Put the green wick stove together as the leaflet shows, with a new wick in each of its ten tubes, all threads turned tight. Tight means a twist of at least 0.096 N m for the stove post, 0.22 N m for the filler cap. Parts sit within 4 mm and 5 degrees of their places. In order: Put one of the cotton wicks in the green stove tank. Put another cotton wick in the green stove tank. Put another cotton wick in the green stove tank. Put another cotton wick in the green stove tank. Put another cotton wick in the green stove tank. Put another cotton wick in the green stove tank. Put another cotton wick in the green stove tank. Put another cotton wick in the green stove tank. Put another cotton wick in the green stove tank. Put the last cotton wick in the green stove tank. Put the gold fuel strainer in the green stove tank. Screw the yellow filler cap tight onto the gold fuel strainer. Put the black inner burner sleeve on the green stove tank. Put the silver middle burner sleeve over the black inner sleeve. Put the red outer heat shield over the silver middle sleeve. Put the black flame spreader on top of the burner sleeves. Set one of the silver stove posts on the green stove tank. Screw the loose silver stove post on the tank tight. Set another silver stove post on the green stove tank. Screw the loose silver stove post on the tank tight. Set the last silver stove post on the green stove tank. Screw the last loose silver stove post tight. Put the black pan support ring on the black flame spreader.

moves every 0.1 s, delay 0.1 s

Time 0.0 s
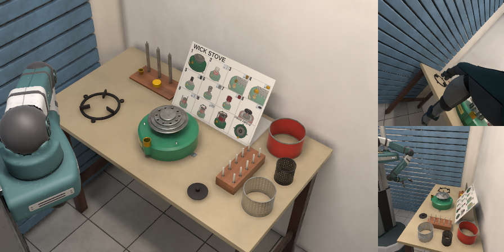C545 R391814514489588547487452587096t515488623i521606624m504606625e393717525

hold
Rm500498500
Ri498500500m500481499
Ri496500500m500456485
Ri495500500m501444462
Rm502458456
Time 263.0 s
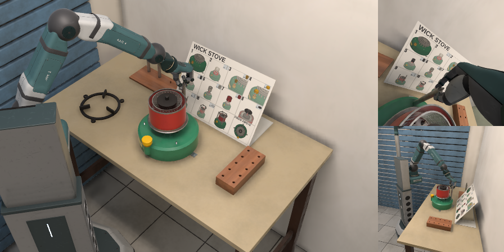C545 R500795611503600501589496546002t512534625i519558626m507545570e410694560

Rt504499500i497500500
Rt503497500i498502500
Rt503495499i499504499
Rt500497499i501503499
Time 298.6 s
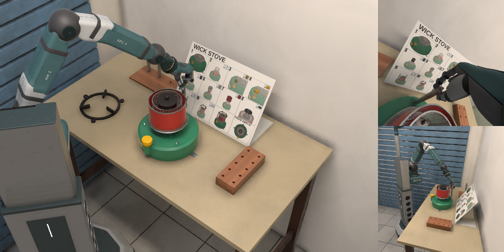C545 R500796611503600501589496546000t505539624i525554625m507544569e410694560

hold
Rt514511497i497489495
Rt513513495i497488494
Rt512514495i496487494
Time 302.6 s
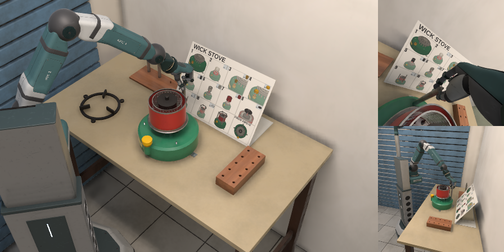C545 R500796611503600501589496546000t505539624i524555625m507544569e410694560

Rt514511497i496489495
Rt514512496
Rt515513495i496488494
hold
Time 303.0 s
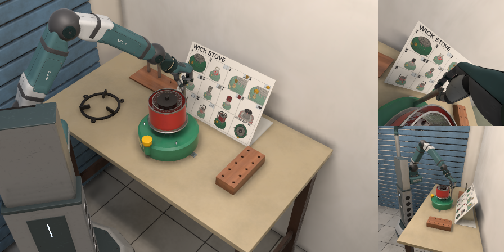C545 R500796611503600501588496547000t504537623i520555625m507544569e410694560

Rt516515495
hold
Rt510498501i498503501
Rt510495501i498505501
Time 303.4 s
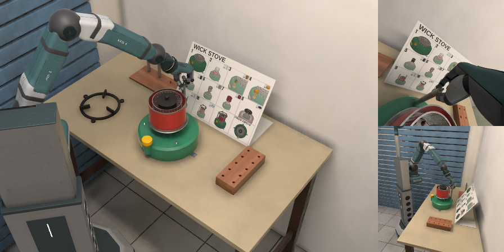C545 R500796611503600501589496546001t507535624i517559625m507544569e410694560

Rt510493501i498507500
Rt504496500i500504500
Rt496499500i505501500
Rt490503500i510498500
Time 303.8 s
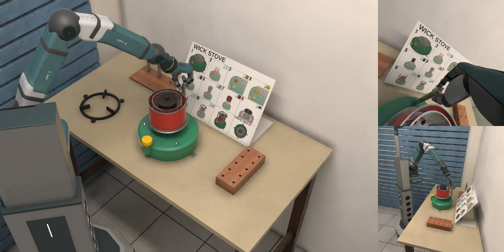C545 R500796611503600501589496546009t514530624i517564625m507544569e410694560

Rt488506500i511494500
Rt492507500i507493500
Rt501510499i500491498
Rt510514498i495486496
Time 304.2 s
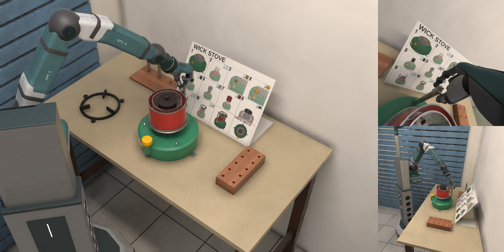C545 R500796611503600501589496546000t503537625i527556625m507544569e410694560

Rt513515497i494485494
Rt513509498i495490496
Rt513509498i495490496
Rt513510497i495489495
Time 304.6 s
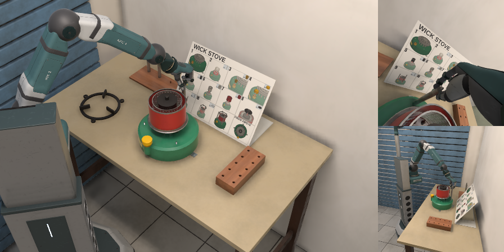C545 R500796611503600501589496546000t505538624i524555625m507544569e410694560

Rt514512496
Ri497488494
Rt515514495i497488494
hold
Rt516515495
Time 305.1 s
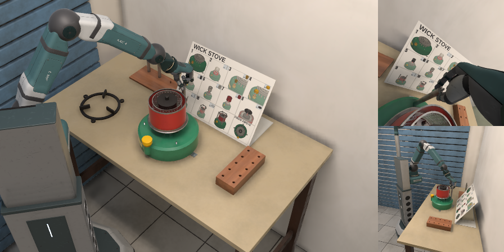C545 R500796612503600501588496547000t503537623i519555624m507544569e410694561

Ri499487495
Rt513512497i499490496
Rt513502499i498500499
Rt513494501i498508500
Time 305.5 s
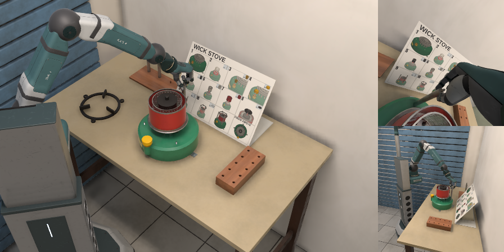C545 R500796612503600501588496547000t503536623i517555624m507544569e410694561

Rt513494502i498508501
Rt507496501
hold
Rt499499500i500501500
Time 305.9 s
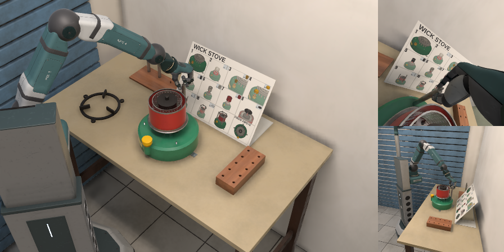C545 R500796611503600501589496546008t515530624i515563625m507544569e410694560

Rt500501500
Rt501500500m500500502
Rt501500500m500499504
Rt500499500
R500497500m500500503
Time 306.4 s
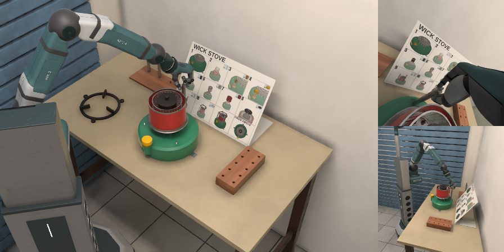C545 R500796611503600501589496546009t516530624i516564625m507544572e410694560

R500489500
R500480500
R500476500
R499478502
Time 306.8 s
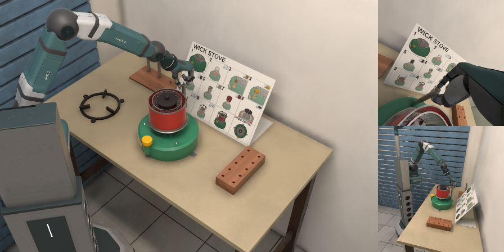C545 R500789611503600501589496546009t515529624i516564625m507544574e407692559

R496486509500498500500
R493495520500496500500t500496500i500504500
R488502534500494500500
R484507545500492500500
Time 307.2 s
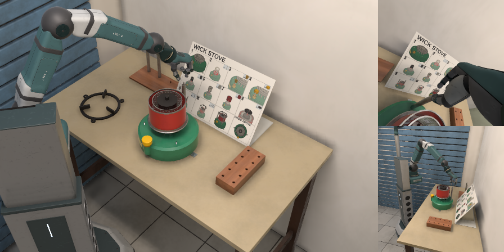C545 R498786616504600502587496550012t515527624i516566625m507544574e406692561

R481509552500490500500
R480511554500490500500
R480512555500490500500
R480512555500490500500
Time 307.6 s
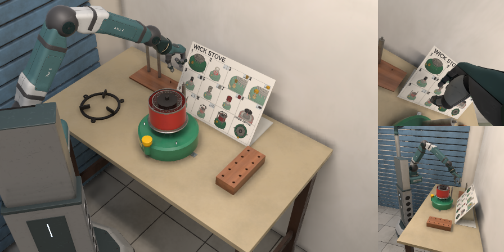C545 R491790637503600502579497561015t515525624i516568625m507544574e408696570

R479512555501491500500
R479512555501491500500
R479512555501491500500
R479512555501491500500
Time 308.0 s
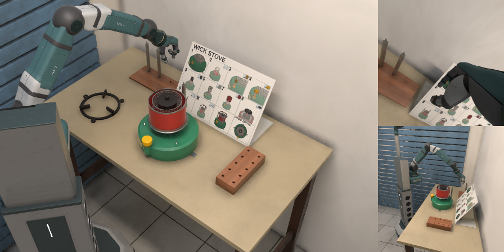C545 R483795659502600502570497571015t515525624i516568625m507544574e409703581

R479512555501492500500
R479512554501492500500
R481511552500492500500
R483510545500493500500
